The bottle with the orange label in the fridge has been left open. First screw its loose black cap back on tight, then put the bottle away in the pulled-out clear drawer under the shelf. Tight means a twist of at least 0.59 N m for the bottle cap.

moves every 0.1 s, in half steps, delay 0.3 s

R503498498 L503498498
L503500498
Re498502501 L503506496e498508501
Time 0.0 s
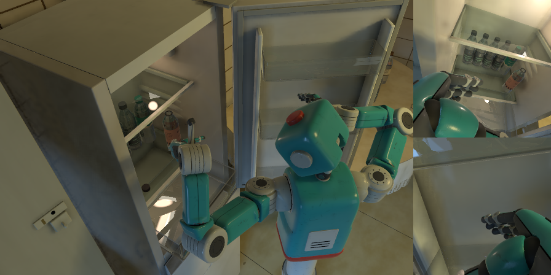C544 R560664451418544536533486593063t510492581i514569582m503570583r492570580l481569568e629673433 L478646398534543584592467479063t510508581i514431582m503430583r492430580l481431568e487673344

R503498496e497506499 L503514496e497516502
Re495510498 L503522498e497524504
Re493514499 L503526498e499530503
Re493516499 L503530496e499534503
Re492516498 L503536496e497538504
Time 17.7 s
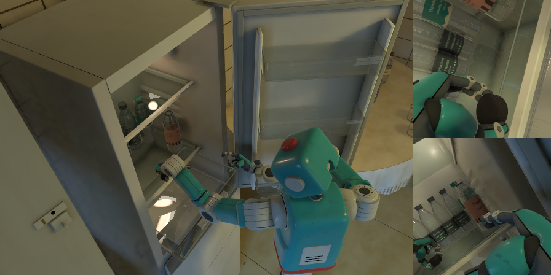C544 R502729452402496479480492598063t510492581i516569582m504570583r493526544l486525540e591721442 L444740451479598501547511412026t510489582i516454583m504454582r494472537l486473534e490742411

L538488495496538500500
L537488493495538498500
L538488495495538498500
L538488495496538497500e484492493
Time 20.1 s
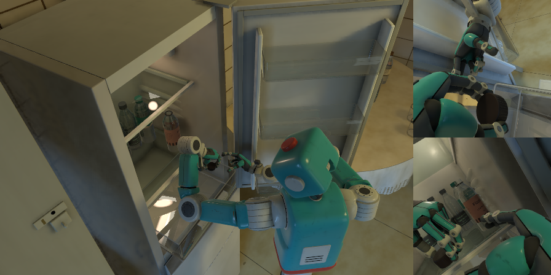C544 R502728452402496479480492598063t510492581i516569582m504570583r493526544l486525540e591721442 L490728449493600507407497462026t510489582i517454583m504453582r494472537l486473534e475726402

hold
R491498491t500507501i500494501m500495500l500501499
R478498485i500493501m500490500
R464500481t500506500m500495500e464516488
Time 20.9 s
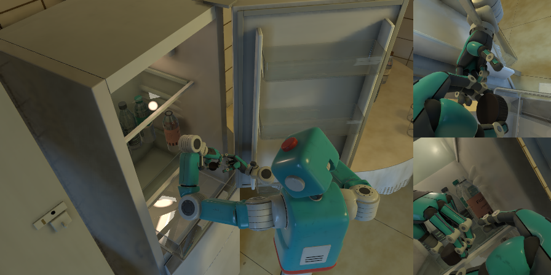C544 R497729450402496479480492598054t510499582i516563583m504562583r493526544l486526539e586722441 L490728449494600507406496465026t510489582i517454583m504453582r494472537l486473534e475725402

R493498495t500510500i500496501m500496500r500500499l500500499e486508492
Rt500497500i500499500m500501500r500500501l501500500e493504495
hold
Rl500500501 Lt502487498m499505499
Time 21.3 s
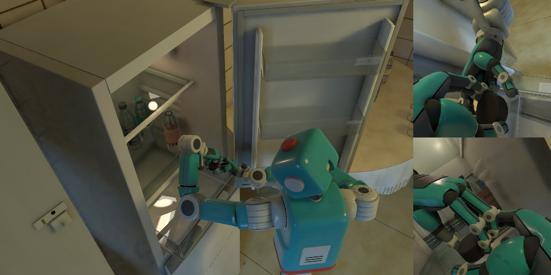C544 R490729448402496479480492598044t510505583i515560583m504558583r493526543l486526539e580725438 L490728449494600507406496465026t510489582i517454583m504453582r494472537l486473534e475725403

Rt500501500i500497500m500495500
Rt500502499i500496500
Ri500496500m500495500
Rt500502500i500496500m500495500
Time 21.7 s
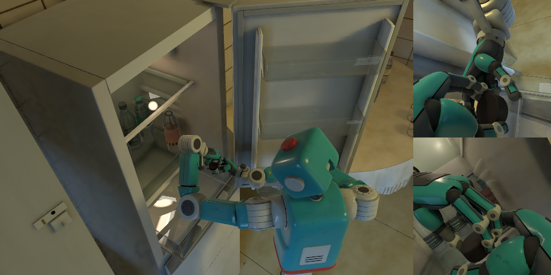C544 R490728448402496479480492598046t510503583i515559583m504559583r493526544l486526539e579726437 L490728449494600507406496465026t510489582i517454583m504453582r494472537l486473534e475725402

Rt500505500i500496500m500495500
Ri500495500m500495500
Rt500504500i500495500m500499500
Rt500505500i500494500
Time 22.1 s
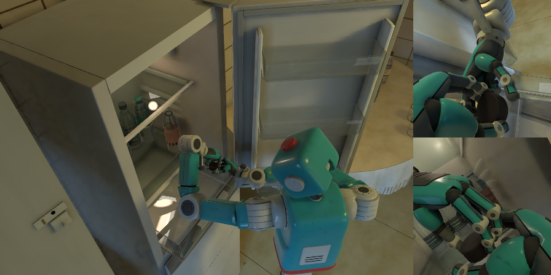C544 R490729448402496479480492598038t510505582i515554583m504552583r493526544l486526540e579726437 L490728449494600507406496465025t511489582i517454583m503453582r494472537l486473534e475725402

Ri500499500
Rt500505500 Lt499488497i498507498
Rt500501499i500496499m500498499
Rt500507498i499492498m500495498r500500499l500500499
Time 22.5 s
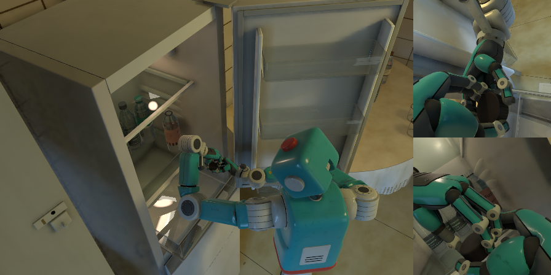C544 R490729448402496479480492598029t510511582i516549583m504550583r493526544l486526540e579726437 L490728449494600507406496465025t511489582i517454583m503454582r494472537l486473534e475725402

Rt501514497i499488498m500491498r500500498l500500498
Rt501517495i499488497m500490497l501500498
Rt501517496r500500498 Lt499486497i499509498m501507498
Rr500500498l501500498 Lt498484496i499510497m501508497
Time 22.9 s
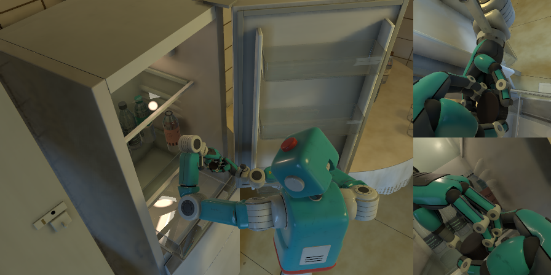C544 R490729448402496479480492598027t510513582i516549583m504550583r493526544l486526540e579726437 L490728449494600507406496465026t511489582i516453583m503453582r494472537l486473534e475725402

Li499511497
Rr500500498
hold
Rr500500498l500500498 Lt499488498i499508499m499506498
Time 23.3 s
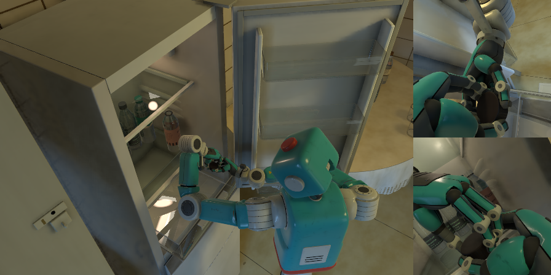C544 R490728448402496479480492598024t510514582i516548583m504549582r494526541l486526537e579726437 L490728449494600507406496465025t511488582i516453583m504453582r494472537l486473534e475725402

Lt499496499i499503499m500502499
Lt500501500i500499500m500499500
Lt500503500i500497500m501497500
Lt500505500i500495500m500495500
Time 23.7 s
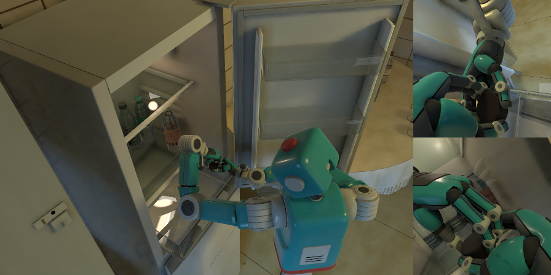C544 R490728448402496479480492598024t510514582i516548583m504549582r494526539l486526536e579726437 L490728449494600507406496465025t511488582i517453583m504453582r494472537l486473534e475725402

Lt499506500i499491499m500493500r500500502l500500502
Lt499503500i499494499r500501502l500501502
Lt499500500r500501505l500501504
L503498498r500500503
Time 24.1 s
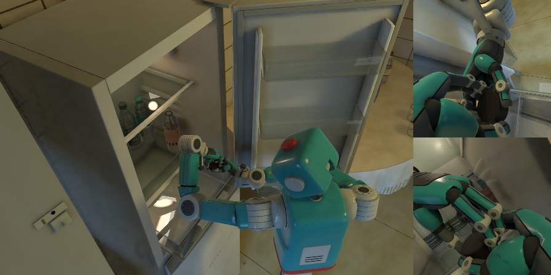C544 R490729448402496479480492598024t510514582i516547583m504548582r494526538l486526534e579726437 L490728449494600507406496465032t511492582i517450583m505450582r494472537l486473534e475725402

L505492497i500501500r500500502
L504484495r500500502l501500502e497486504
L503472496501496497500r500501502e495478503
Rt502517495m500493498r500501499l500501500 L500464500500492496500t500506500i500495500m500494500r500500501l500500501e495470507
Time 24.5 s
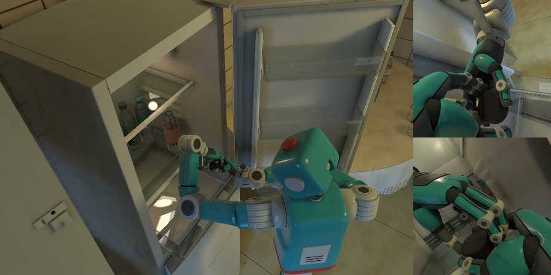C544 R490729448402496479480492598024t510514582i516547583m504548582r494526538l486526534e580726437 L490728449494600507406496465040t510494582i516444582m505445582r494473541l485474537e475725403

L492470507500484491500t500514499i500486499m500486500r500500501e495474503
L485482513500476488500e495478498
L479488519500470484500i500493500e494480494
L478492522500468484500t500503500i500498500e497486499
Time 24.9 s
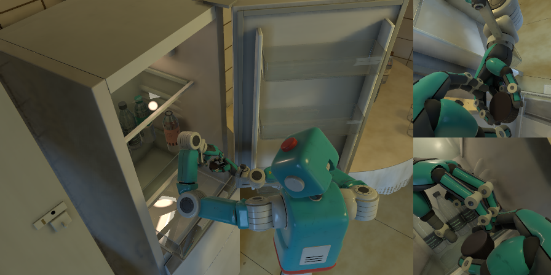C544 R490729448402496479480492598024t510514582i516547583m504548582r494526538l486526534e579726437 L490723449495600507407498463042t510495582i516443583m504443583r494473543l486474539e474721403

L476494523502468483500e500494504
L478494522501466481500
L478494522499466482500
L478494522499466482500
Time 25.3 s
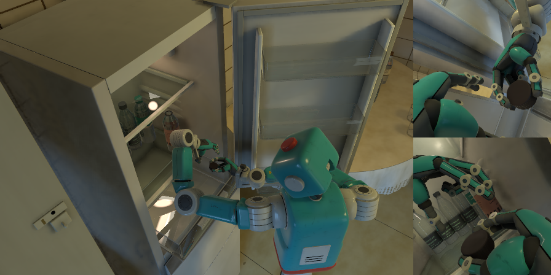C544 R490729448402496479480492598024t510514582i516547583m504548582r494527538l486527534e579726437 L486720453505600506417507445063t510508581i516430582m505431582r494473544l486474539e473717402

L478492522499468482500
L477492520502468483500
L479494519502466483500
L479496519499466482500
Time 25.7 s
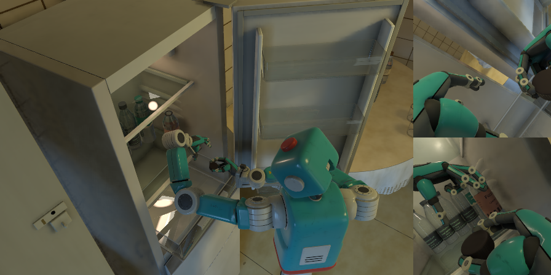C544 R490729448402496479480492598024t510514582i516547583m504548582r494527538l486527534e580726437 L480719459517598509435518426063t510508581i516433583m505430582r494473544l486474539e473716402

L479498516500468479500
Rt503517495r500501499l500501499 L481502511502468478500
L481506504503470477500
L484508500504470479500
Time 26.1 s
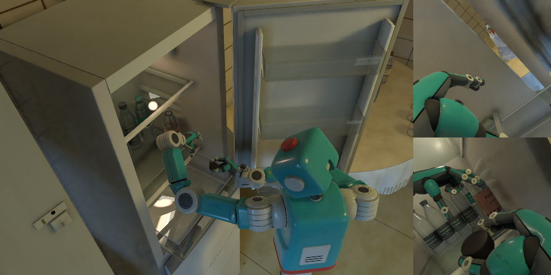C544 R490729448402496479480492598024t510514582i516547583m504548582r494527538l486527534e580726437 L475717464527595514458525413063t510508581i516433583m505430582r494473544l486474539e474716403

L485510497503470477500
L485510497505472476500
L485512497505472476500
L486510499505470476500
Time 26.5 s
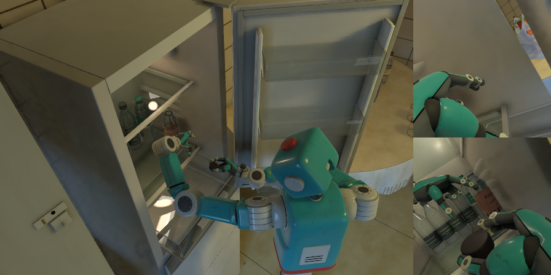C544 R490729448402496479480492598024t511514582i516547583m504548582r494528537l486528533e580726437 L470718467538589523484531407063t510508581i516433583m505430582r494473544l486474539e473718400

L486510499505470476500e500518484
L485512497503470477500
L485512497502470476500
L486510499505472476500
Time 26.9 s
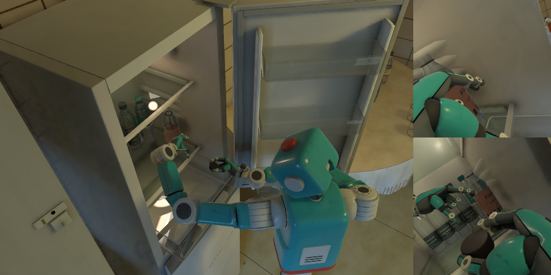C544 R490729448402496479480492598024t512514582i516547583m504548582r494528537l486528533e580726437 L466721468547581535510535407063t510508581i516433583m505430582r494473544l486474539e471720394

L485512502507472475500
L485514506507470475500
Rt500517495 L484516512508470477500
L483516514508472477500
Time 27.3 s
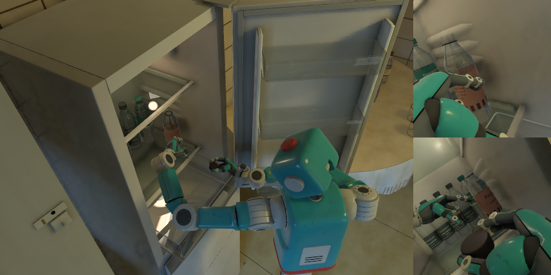C544 R490729448402496479480492598024t512514582i516547583m504548582r494528537l486528533e580726437 L462723469552571548536534413063t510508581i516433583m505430582r494473544l486474539e471723391

L484516516508472477500
L484516516509470479500
L484516516511470478500
L484516516510472476500
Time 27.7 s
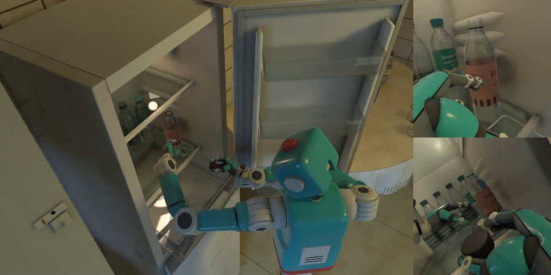C544 R490729448402496479480492598024t511514582i516547583m504548582r494528537l486528533e580726437 L458726472551558563559529425063t510508581i516433583m505430582r494473544l486474539e472727390

L484514516510472476500
L484516516508470477500
L485516518508470477500
L485514518510472476500
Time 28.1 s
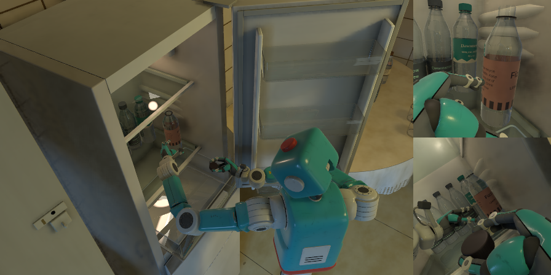C544 R490729448402496479480492598024t510514582i516547583m504548582r494528537l486528533e580726437 L453729477545545577578522441063t510508581i516433583m505430582r494473544l486474539e474730392

L486514517510472476500
L487514514509474479500
L491510509506480485500
L496506505504486491500
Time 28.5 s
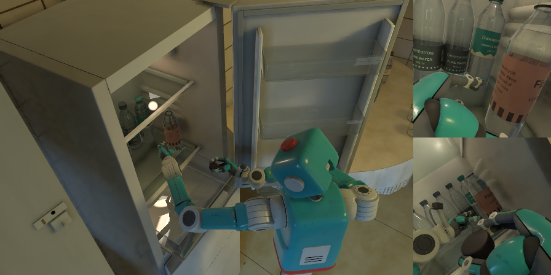C544 R490729448402496479480492598024t510514582i516547583m504548582r494528537l486528533e580726437 L448733482534533588591510460063t510508581i516433583m505430582r494473544l486474539e476734396

hold
hold
hold
L505498497
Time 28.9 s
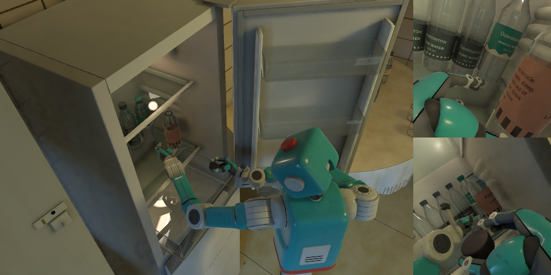C544 R490729448402496479480492598024t510514582i516547583m504548582r494528537l486528533e580726437 L445735485524525594597501475063t510508581i516433583m505430582r494473544l486474539e481738402

Rt503517495
Lt500502499i500495498m500498500r500500501
Lt500508496i499488494m499493497r499501509l501501504
Lt498513492i499483490m499488493r498484528l500496519
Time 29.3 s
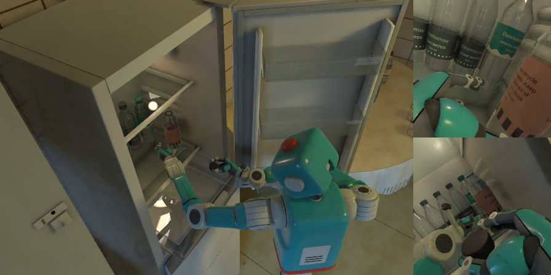C544 R490729448402496479480492598024t510514582i516547583m504548582r494528537l486528533e580726437 L445735485523524594597500476063t510508581i516433583m505430582r494473544l486474539e481738402

Lt500514490i499484489m498488491r497458530l496473529
Li499489491m499488491r499440512l492447514
Li499494494l495451497
Lt501502498i500497496
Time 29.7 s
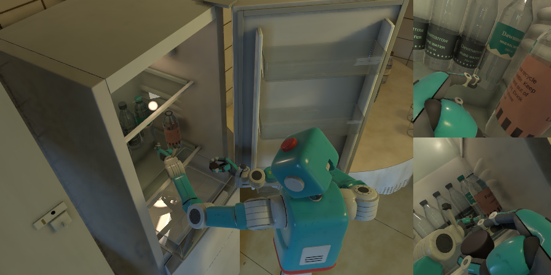C544 R490729448402496479480492598024t512514582i516547583m504548582r494528537l486528533e580726437 L445735486523524594597500476063t509515578i515424579m504424579r493473557l486475546e481738402

Li500498496r500493496l500491492
Rt500517495 Ll500496496
Li500499498l499497497
L507496496499500498500t500499501i500504503m500504503r500504503l501502502
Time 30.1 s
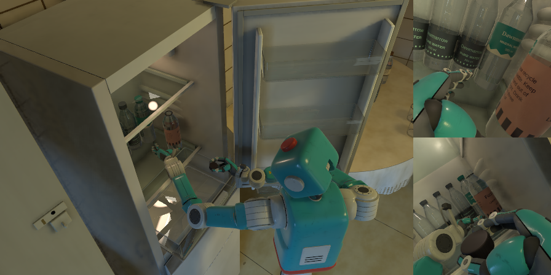C544 R490729448402496479480492598024t512514582i516547583m504548582r494528537l486528533e580726437 L445735486523524594597500476063t510524570i513414573m503412571r492414570l480422560e481738402

R507496496499498503500 L510496506497496499500t500496504m500505504r500505504l501503504
R511492496497494506500 L518494520496494500500i500505504m500505504r500505504
R520488495493490513500 L523496537496494500500t500496503m500503503r500503502
R527486494490484519500 L523498554497496502500t500498501m500501500r500503502l501502502
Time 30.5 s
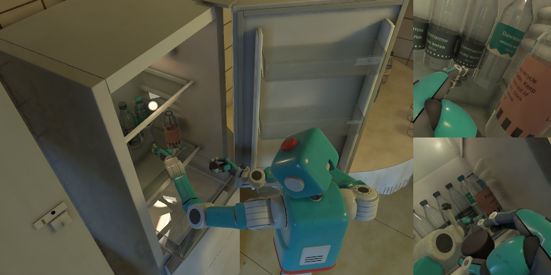C544 R490729448402496479480492598024t510514582i516547583m504548582r494528537l486528533e580726437 L445735486524525594597500476063t510525570i514414571m503413571r492413569l480418556e481738402

R529484495489482522500 L520496555498498501500t500497502i500504502m500502501
R528484496488482520500 L517496548t500499501i500502501m500502501
R522486494491486517500e514522492 L513498532i500503501
R517490493495492512500e507512496 L510496517t500502499i500499500m500501501
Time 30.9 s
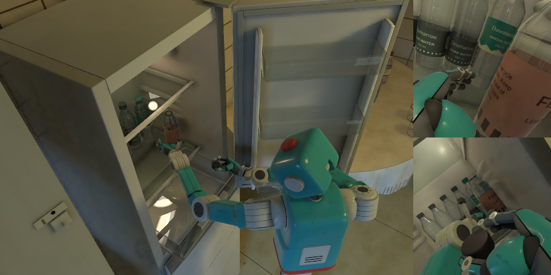C544 R493726448405486473473494596024t510514582i516547583m504548582r494528537l486528533e583729438 L448735494520527594598500480063t510520574i514418575m503418575r492418573l481421559e486737411

R512494493497496506500 L507496505t500499500i500500501
R506496494499498503500 Lt500493504i500503502m500502501r500504502l500504503
Lt500498501i501500500m500501500r500501500l500500499
Lm500499500r500499500l500499499
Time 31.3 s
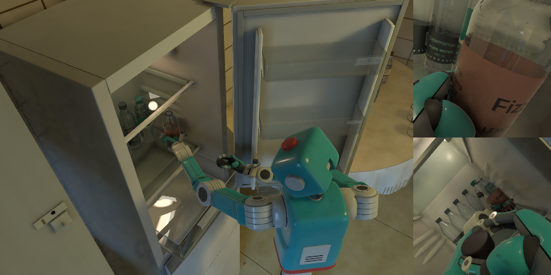C544 R497724447410473465464497593024t510514582i516547583m504548582r494528537l486528533e587734436 L449735503519528594598499480063t510519575i513421576m503419576r492419574l481422561e489730420

Lt500502499i500498498m500499500r500498499
Lt499502499i500499499
R504496495 L509496492
R506496494 L510496490
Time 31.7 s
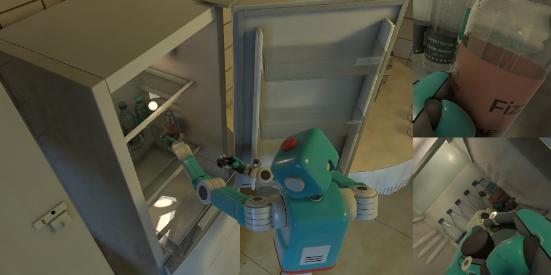C544 R498724447411472464463497593024t510514582i516547583m504548582r494528537l486528533e587735436 L449735503519528594598499480063t510517576i514421577m503420577r492421575l481423561e489729421

hold
R504496495t503517495
hold
hold
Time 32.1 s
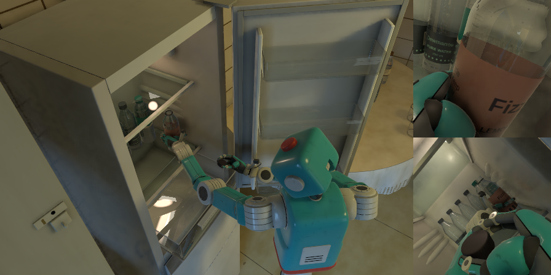C544 R498724447411472464463497593024t510514582i516547583m504548582r494528537l486528533e588735436 L450735503519528594598499480063t510519575i514420575m503420577r492420574l481422561e489730420

Lt500497502i500505503m500505503r500505503l500504504
Lt500495503
Li500499500m500506503r500505503l500504503
Lm500505503r500505503l500505504
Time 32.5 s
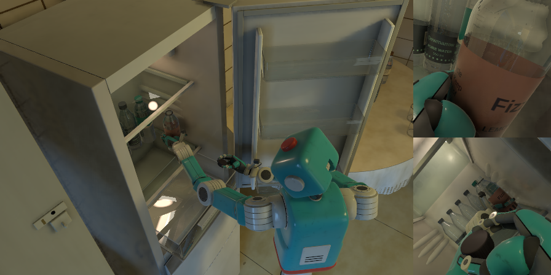C544 R498724447411472464463497593024t511514582i516547583m504548582r494528537l486528533e588735436 L450735503519528594598499480063t510519575i514420575m503420577r492420574l481422561e489731420

Lt501498501m500505503r500504503l500507504
Rt500517495 Lt501498501m500505502r500505502l500505503
Lt500497502m500506501r500506501l500503502
Lm500505500r500506500l500497498
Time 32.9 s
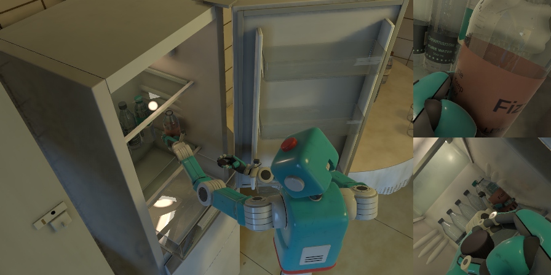C544 R498724447411472464463497593024t512514582i516547583m504548582r494528537l486528533e588735436 L450735503519528594598499480063t509514578i514421577m503426581r492426578l481428565e489731420

Lt500493503m500505500r500506500
Lt500498501m500505500r500501500
Lm500505500
Lt500486503i500509504m500503500r500503501l500501501
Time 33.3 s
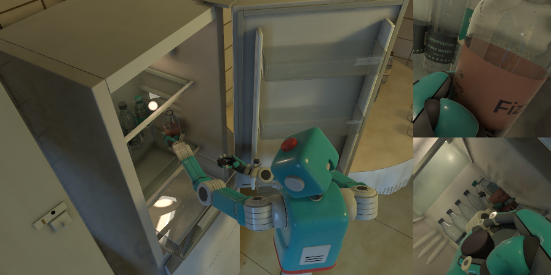C544 R498724447411472464463497593024t510514582i516547583m504548582r494528537l486528533e588735436 L450735503519528594598499480063t510511580i514420576m503433583r492432580l481431568e489731420

Lt501465502i499518506m500508500r500506501l500502501
Lt503450493i499526505m500514499r500508501l500503502
Lt503454491m500518498r501512501
Lt503456484i500519503m500525495r501513501
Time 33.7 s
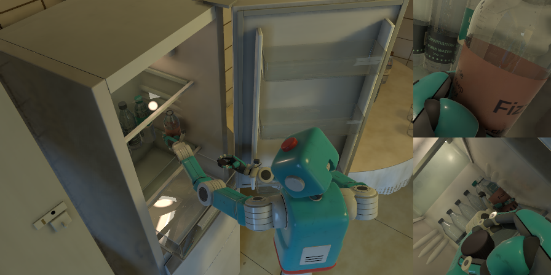C544 R498724447411472464463497593024t510514582i516547583m504548582r494528537l486528533e587735436 L450735503519528594598500480063t510508581i514422577m503436583r492433580l482431567e489731420

Li500519504r501513501l500504502
Ll500505502
Li500519502r500511500l500502501
L506494494
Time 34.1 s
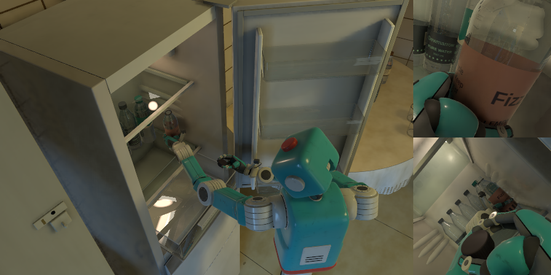C544 R498724447411472464463497593024t510514582i516547583m504548582r494528537l486528533e587735436 L450735503519528594598500480047t511494583i513436581m503438583r492435581l482433569e489731420

L506488494m501519495l500504501
L508480493500502500500i500517501l500502501
L514470488500506500500
L520468478500514500500t504457484r501510499l500502501
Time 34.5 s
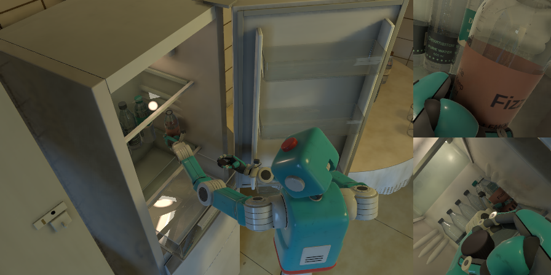C544 R498724447411472464463497593024t510514582i516547583m504548582r494528537l486528533e587735436 L450735503519528594598500480047t510496582i513437583m502441583r491439581l482436570e489731420

L529474466501524502500
L538484461501530502500
L541492459500534500500
R504496495 L541496459500538500500i500515501r501511499l500503501
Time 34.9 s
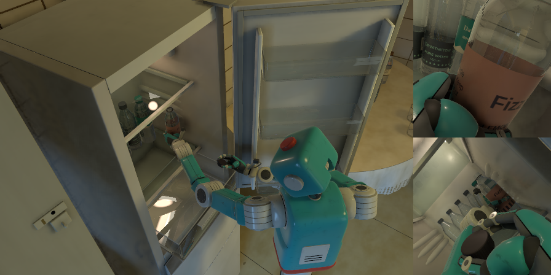C544 R498724448411472464463497593024t510514582i516547583m504548582r494528537l486528533e588735436 L451731502524528593597499475046t509496582i513438583m503441583r491439581l481437571e487732418

L543496458500538500500
L544494459500538500500e482498469
L544494459500538500500e486496476
L540496457500538500500e491500480
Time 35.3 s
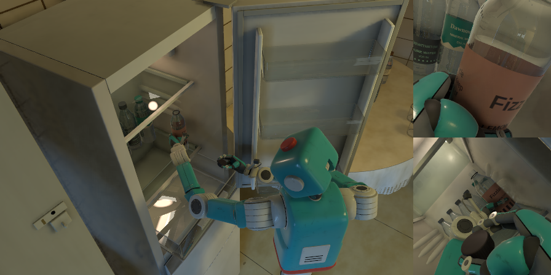C544 R498724447411472464463497593024t510514582i516547583m504548582r494528537l486528533e588735436 L459729494546528584588500452046t509496582i513438583m503441583r491439581l481438571e482735408

L534502451501538502500
Rt502517495i499490498m499493499 L528508443497536504500
L523516434495536507500
L518524426494534510500
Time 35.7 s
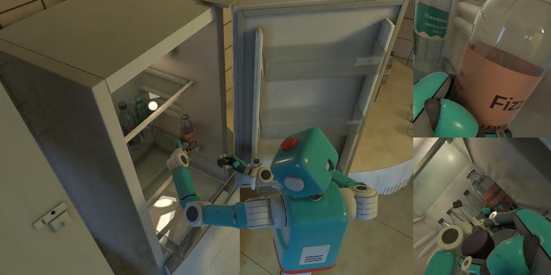C544 R498723447411472464463497593024t510514582i516547583m504548582r494528537l486528533e588735436 L468729486567529568571499430046t509496582i513438583m503441583r491439580l481438571e479735401

L516528422492534511500
L514530423492534511500
L514530423492536511500
L514530423492536511500m500519496r501512500l500503501
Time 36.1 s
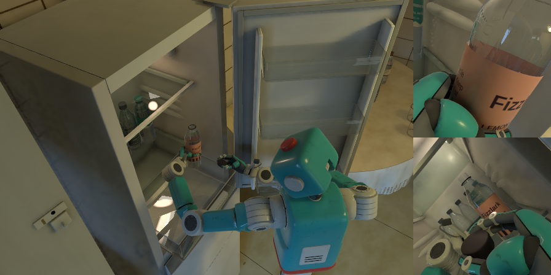C544 R498723447411472464463497593024t511514582i517548583m503549583r494528537l486528533e588735436 L473734473581534547551500414046t509496582i513438583m503441583r491439580l481438571e477737393

L514530423492534511500
L514530423492534511500
L515530425492534511500
L513526433492530511500
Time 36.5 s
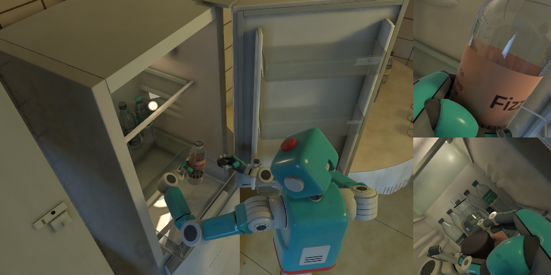C544 R498723447411472464463497593024t511514582i517548583m503549583r494528537l486528533e588735436 L476741456587543523527498404046t509496582i513438583m502441583r491439580l481438571e477738385

L511518450495522507500
L507508468497512504500
L505502484498506501500
hold
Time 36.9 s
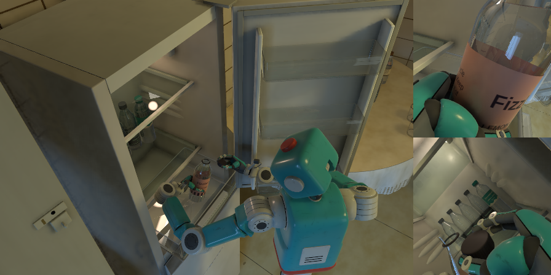C544 R498723447411472464463497593024t511514582i517548583m503549583r494528537l486528533e588735436 L479748441586551500504493400046t509496582i513438583m502442583r491439581l481439571e477739379

Lt503457484l499503501
hold
hold
hold
